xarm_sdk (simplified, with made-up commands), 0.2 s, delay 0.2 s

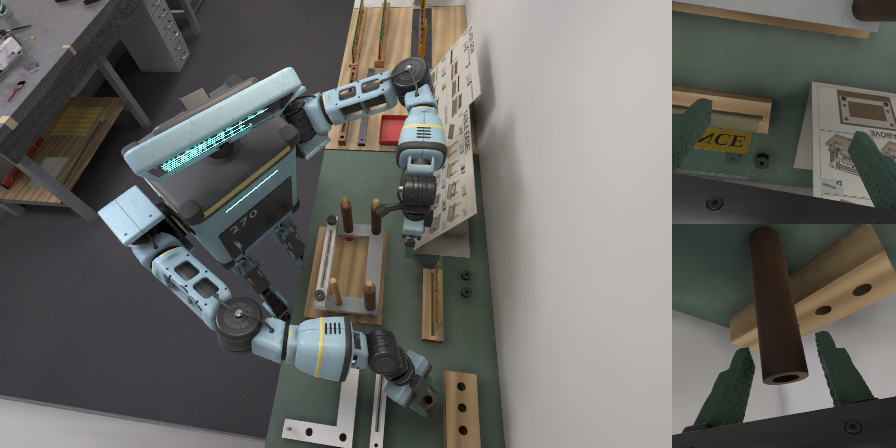R 741 -47 125, 64 7 -77, -11 99 0, 50. L 459 242 212, 0 0 -100, -51 86 0, 110. Base. Camera 703 -197 1084, -42 32 -85, 72 69 -9
right.set_servo_cartesian([740.9, -47.2, 125.3, 179.7, 39.8, -174.1])
right.set_gripper_position(386)
left.set_servo_cartesian([458.6, 242.3, 212.2, -180.0, 0.0, -149.0])
left.set_gripper_position(848)
base.move(0.0, 0.0, 0.0)

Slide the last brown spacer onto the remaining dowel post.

right.set_servo_cartesian([741.8, -47.4, 124.2, 179.8, 39.9, -174.1])
left.set_servo_cartesian([458.2, 242.2, 212.1, -179.9, 0.0, -149.0])
base.move(0.0, -0.1, 0.0)
